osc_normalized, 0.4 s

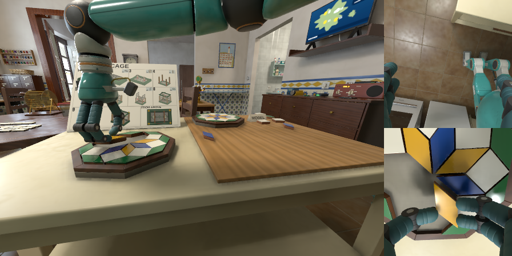R 539 61 40, 0 1 -100, -93 36 0, 20, tips 0 -20 130, 12 17 131, -12 17 131. L 289 357 268, 0 0 -100, 0 -100 0, 126, tips 0 75 145, 12 -74 147, -12 -74 147. Base. Head -19 16. Camera 181 -30 156, 91 -31 -27, -32 -95 0

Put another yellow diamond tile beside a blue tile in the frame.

[0.007, -0.002, -0.071, -0.001, 0.000, -0.023, 0.91, 0.000, 0.000, 0.000, 0.000, 0.000, 0.000, 0.000, 0.000, 0.000, 0.000, 0.000, 0.000, 0.000, 0.000, 0.000, -1.00, 0.000, 0.000, 0.000, 0.000, 0.000, 0.000, 0.000, 0.000, 0.000, 0.000, 0.000, 0.000, 0.000, 0.000]
